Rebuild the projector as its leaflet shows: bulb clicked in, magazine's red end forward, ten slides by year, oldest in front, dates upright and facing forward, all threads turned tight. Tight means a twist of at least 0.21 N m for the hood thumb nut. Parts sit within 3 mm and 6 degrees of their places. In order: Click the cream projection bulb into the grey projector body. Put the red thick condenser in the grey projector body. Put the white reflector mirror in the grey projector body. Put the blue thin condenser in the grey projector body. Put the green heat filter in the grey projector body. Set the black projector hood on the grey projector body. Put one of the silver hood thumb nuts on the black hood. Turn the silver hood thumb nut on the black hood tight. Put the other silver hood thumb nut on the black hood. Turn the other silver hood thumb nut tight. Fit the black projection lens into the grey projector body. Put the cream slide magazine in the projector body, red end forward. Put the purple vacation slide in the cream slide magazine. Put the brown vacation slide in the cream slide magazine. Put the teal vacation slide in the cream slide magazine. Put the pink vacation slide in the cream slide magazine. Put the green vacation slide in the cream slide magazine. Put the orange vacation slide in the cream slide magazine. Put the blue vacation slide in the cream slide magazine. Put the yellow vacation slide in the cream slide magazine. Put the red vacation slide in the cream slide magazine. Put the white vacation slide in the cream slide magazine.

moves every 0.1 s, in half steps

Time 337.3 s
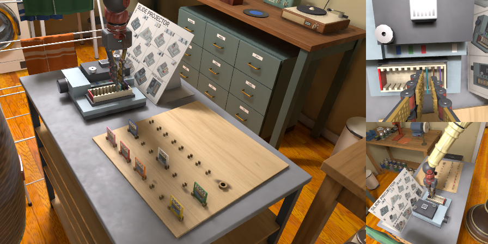C536 R450642506500600501583500555012e423493442

hold
R501492489
R502480479
R502474454500498500500
R505482416500496500500
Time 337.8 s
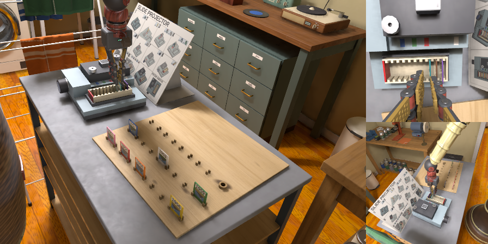C536 R451640502500600501583500556012e423489439

R506498383500494500500
R509504371500494500500
R509506371498492499503
R509506371498492499503
R507506376498494499503
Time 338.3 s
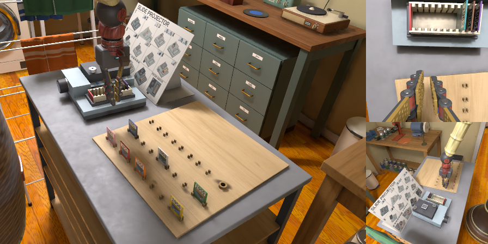C536 R454641471500600501579499561012e428480426

R505504385497494501503
R505504398
R505508418498496499500
R503512439498496499500
R501518467
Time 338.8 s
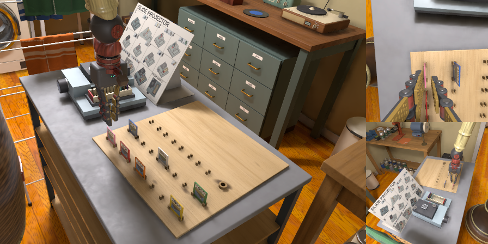C536 R455644446499600501577500564015e433476417

R500518487
R500510496
hold
hold
hold
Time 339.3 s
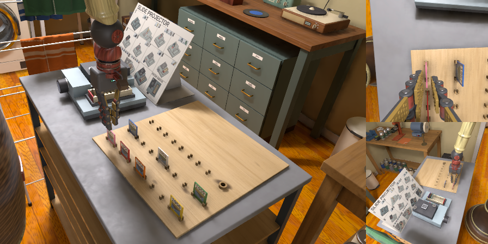C536 R455646446500600500577500564015e434478417

hold
R499512497
R499526497501502498500
R497530496
R499522497
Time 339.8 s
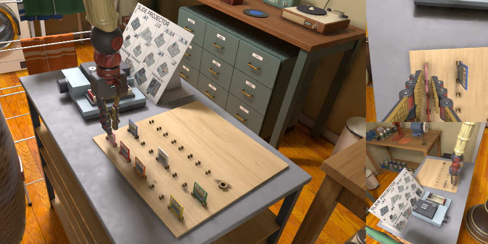C536 R455651446500600500577500563015e436482419

R499512497
hold
hold
R499496497500500500485
R499496497
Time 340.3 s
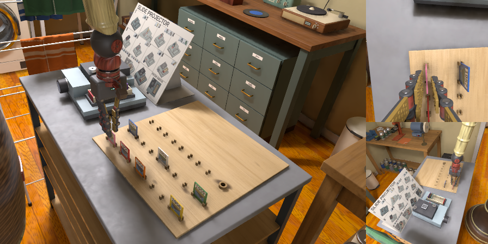C536 R455653446500600500577500563015e436484420

hold
hold
hold
hold
hold
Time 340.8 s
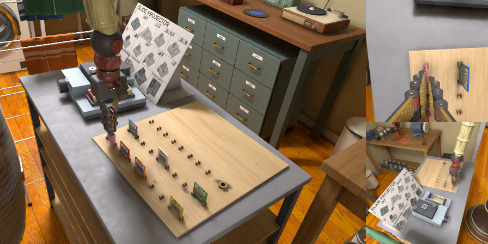C536 R455653446500600500577500563002e436484420

hold
hold
hold
R498472499
R497448505
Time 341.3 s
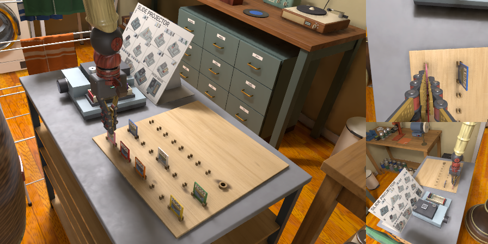C536 R455650446500600500577500563002e436482419

R496434536502502501500
R492440567502504501500
R490452602504506502500
R487466614504508502500
R488472621505506503500
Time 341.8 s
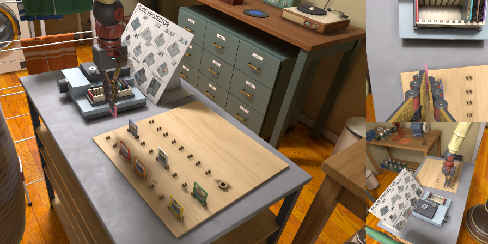C536 R453639465500600502580499560002e428476422

R487470618507506504500
R487470614508506506500
R486470607508506506500
R489474595506504505500
R492480581506502505500
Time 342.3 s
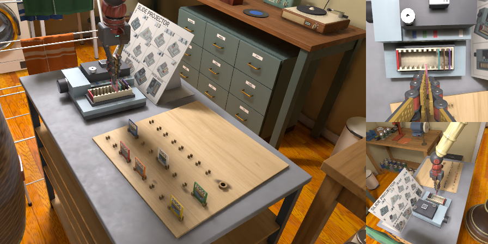C536 R449632496496600506583500556002e423480431

R494494557505502504500
R494508535504502502500
R497516516
R498514504
R500508496502500501500
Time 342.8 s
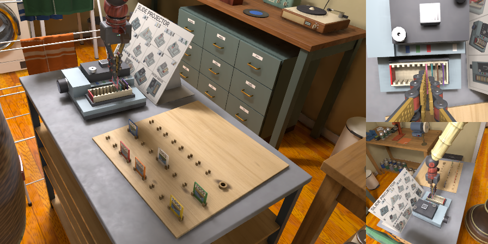C536 R448635503495600508583500555002e423485435

hold
hold
hold
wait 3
Re506498514
R498494495
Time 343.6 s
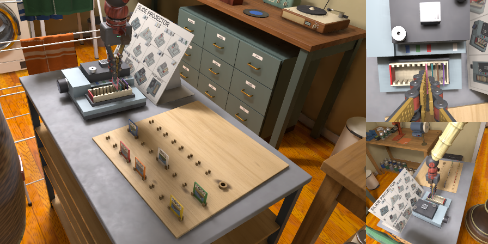C536 R449635503494599509583500555002e424485436

hold
hold
R499496497
R499498497501500498500
R501502498504500497500
R499504497
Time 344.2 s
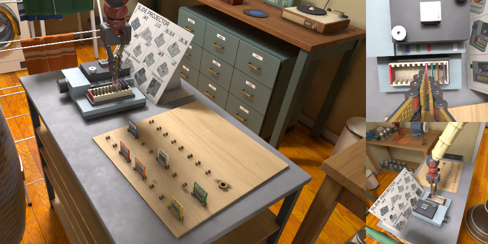C536 R449635503495599509583499555002e424484436

R499504497
R500504496
R501504494
R501504494
R499504497498500499500
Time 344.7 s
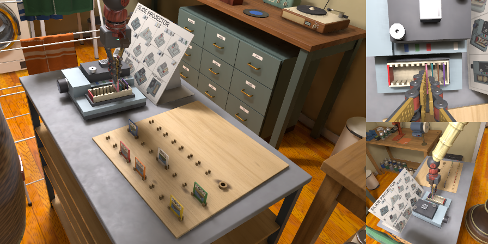C536 R449637503495599510583498555002e424485436

R498504499495500496500
R496506503494498495500
R496506503494498495500
R496506503494500495500
R496506503494500495500
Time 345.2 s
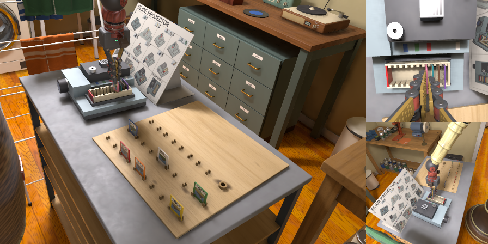C536 R448640503498600505583499556002e422488439

R497506501494500495500
R497506501
R498506499
R499504497
hold
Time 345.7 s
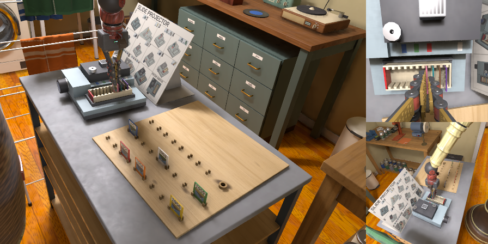C536 R448642504501600501583498556002e421491441

hold
R499496497
R499496497500500500510
R499496497500500500506
hold
hold
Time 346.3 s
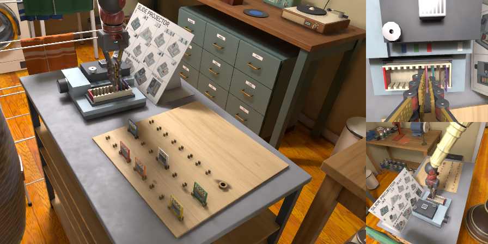C536 R448642504501600501583499556009e422491441

hold
hold
hold
R506486487
R516474472
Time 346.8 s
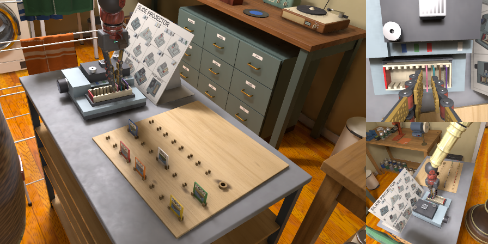C536 R448642503501600501583498556016e422490441

R538474441500498500500
R558488408
R572500388500498500500
R576502386500498500500
R575500387498496499500
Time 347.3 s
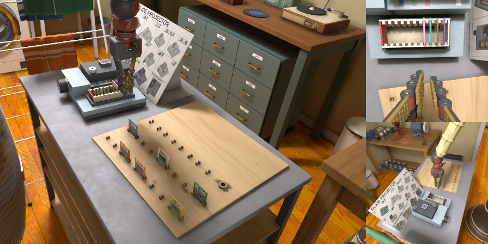C536 R464640482501600502582498557012e432483430

R573502387498496499503
R572502388498496499503
R571502386498498499503
R573500387498498499500
R574500385498498499500
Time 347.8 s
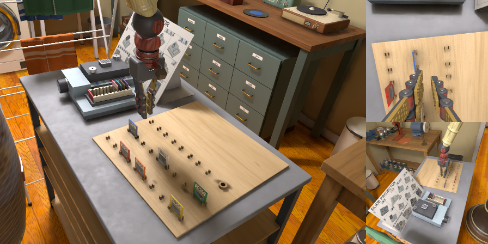C536 R483641453500600502581499559015e446480414

R575500387498496499500
R575502387
R575502387498498499500
R575502387498498499500
R573502387498496499500
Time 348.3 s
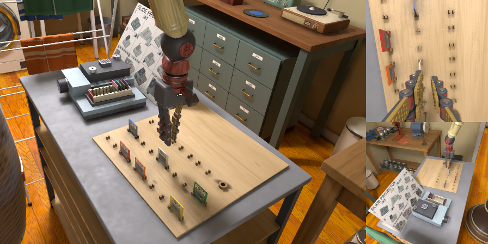C536 R501642428500600502579499561015e459481397

R575502387
R572500393498498499500
R566500401498498499500
R555504415
R544506432496498498500
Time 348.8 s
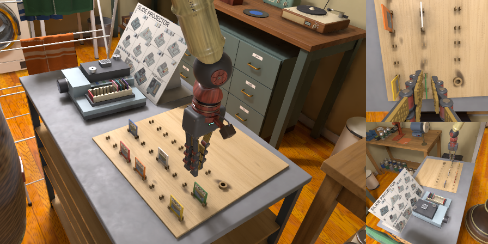C536 R520643399499600502578500563015e469484380

R527512458
R511518481498498499500
R502516496
hold
hold
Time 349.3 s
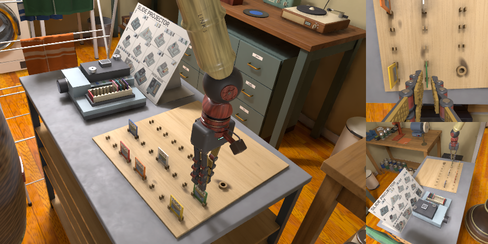C536 R525647393499600501577500564015e472488377

hold
hold
hold
hold
R498498504
hold
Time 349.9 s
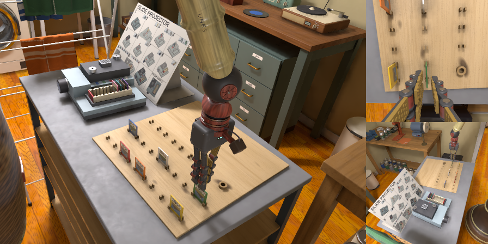C536 R525647393500600500577500564015e472488378

R497496501
hold
hold
R496510498
R496522498
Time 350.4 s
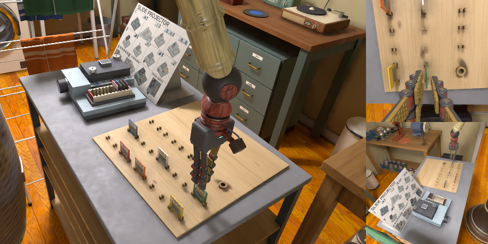C536 R524648394500600500577500564015e472488378

R496528498
R498520499
R498510499
hold
hold
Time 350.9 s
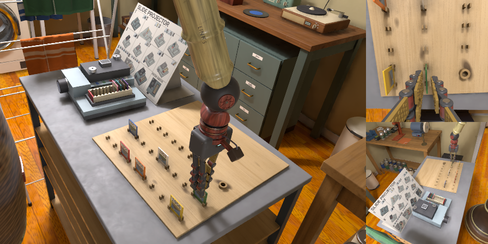C536 R524653393499600500577500564015e474492378

R496496498500500500485
hold
hold
hold
Re512500508
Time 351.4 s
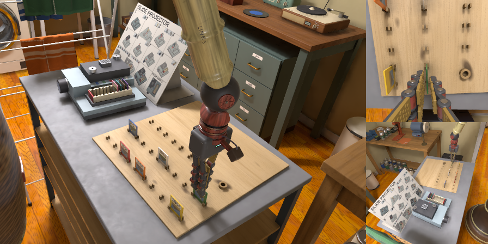C536 R524653393499600500577500564006e474492378

hold
hold
hold
hold
hold
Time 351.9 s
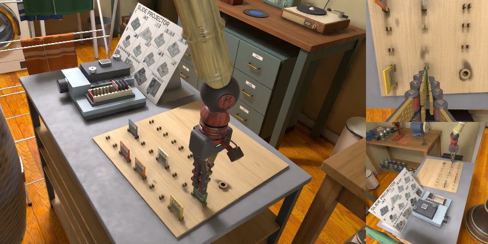C536 R524653393499600500577500564002e475492378

hold
hold
R497470501
R495444506
R475428532501502498500
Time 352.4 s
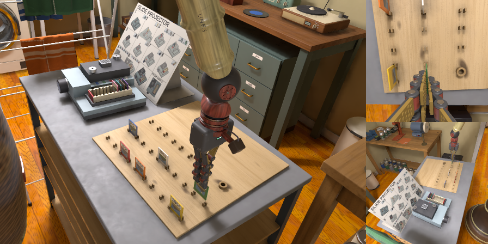C536 R524646394500600501577500564002e472487378

R451438565
R433456592500502500500
R424476605502502501500
R422486609504504502500
R422486609505504503500
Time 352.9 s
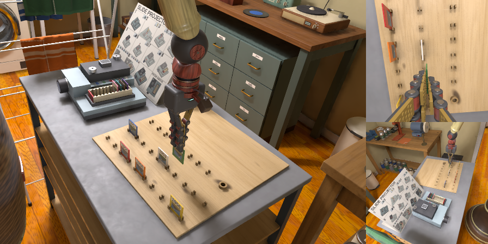C536 R506638419501600501579499562002e460478391

R422484609505504503500
R421484606
R421484606505502503500
R423486607505504503500
R422486609505504503500
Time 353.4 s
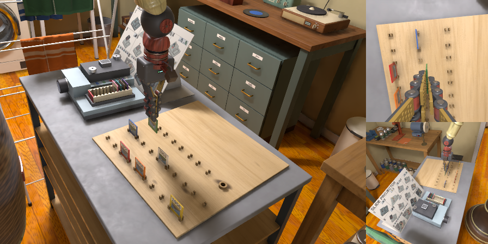C536 R485634447500600504581498559002e447475407

R422484609505504503500
R423484607505502503500
R423484607505502504500
R423484607505502504500
R423484607506504505500
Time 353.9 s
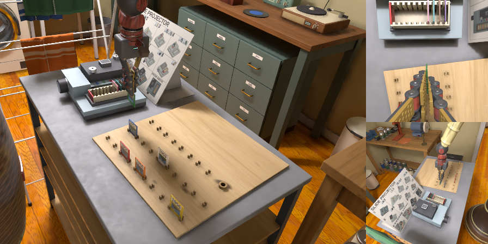C536 R467631472499600506582498558002e434475420

R423486607
R425486604504502506500
R434486595504502506500
R444492579
R460508554
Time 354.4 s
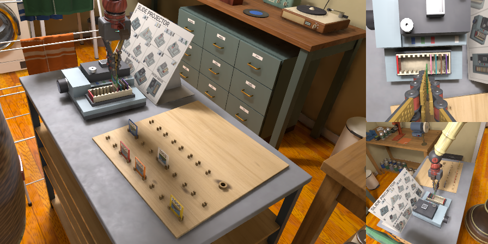C536 R448629499495600508583500556002e423478431

R476524531504502502500
R490530511
R499522502
hold
hold
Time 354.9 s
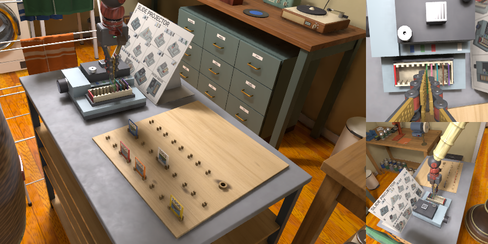C536 R446635501494599509584500555002e423483435

R497496496
Re507508517
hold
hold
hold
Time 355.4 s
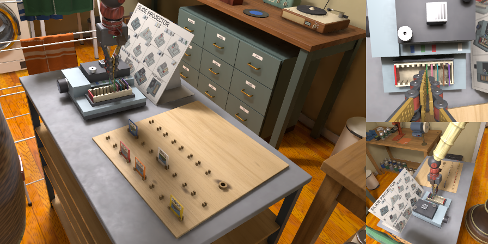C536 R446635501494599509584500555002e423483436

R500498496499500502500
R501502494500500504500
R500504496
R500504496
R500504496
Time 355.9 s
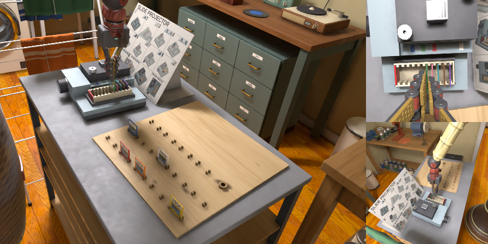C536 R446637501492599509584501555002e424484436

R501504494
R500502496498502499500
R499502497496502498500
R496504500495500497500
R495506502494498495500
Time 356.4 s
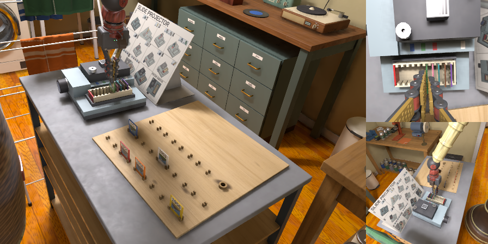C536 R446639501494600506584502554002e424486438

R495506502492500494500
R496506503494500495500
R496506503494500495500
R499506502495500496500
R498508499
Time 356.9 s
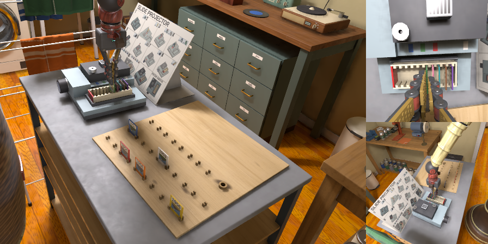C536 R445641502498600500584502555002e421489441

R499508497
hold
hold
hold
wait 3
R500494496
